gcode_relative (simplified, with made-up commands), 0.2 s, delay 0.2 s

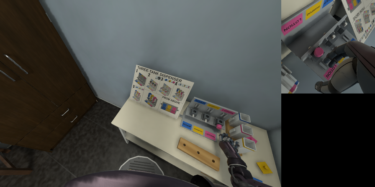R 317 -466 144, 69 -71 -11, 70 70 -15, 39, tips 13 14 105, 20 65 105, 5 65 105, -8 34 55, -18 33 50. Base. Head 7 52. Camera 124 5 730, 61 7 -79, 12 -99 0

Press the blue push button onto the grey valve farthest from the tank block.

G91 G1 X-13.0 Y-10.3 Z3.0 A1.1 B4.7 C-7.0 S38.7
